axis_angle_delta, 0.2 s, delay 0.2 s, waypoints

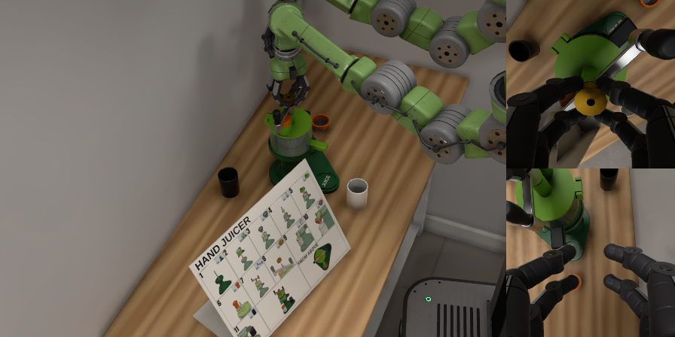R 647 -287 322, 8 43 -90, 95 -30 -6, 27, tips 19 -22 147, 18 22 146, -18 22 146, -18 -22 146. L 602 -119 307, 0 0 -100, -88 -48 -1, 12, tips 19 13 145, 18 -15 146, -18 -11 145, -18 12 145. Base. Camera 337 1259 1572, 18 -65 -74, -98 -19 -8

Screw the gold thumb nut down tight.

right position: -0.1 0.0 0.0; rotation: -0.82 -0.57 -0.09 0.7; gripper: 2.7; thumb: 0.0 0.1 0.0; index: 0.0 0.0 0.0; middle: 0.0 0.1 0.0; ring: 0.0 0.0 0.0
left position: -0.1 0.0 0.1; rotation: 0.00 0.00 1.00 28.7; gripper: 2.0; thumb: 0.0 0.4 0.0; index: 0.0 -0.4 -0.1; middle: 0.0 -0.4 -0.1; ring: 0.0 0.6 0.0
base: 0.0 0.0 0.0
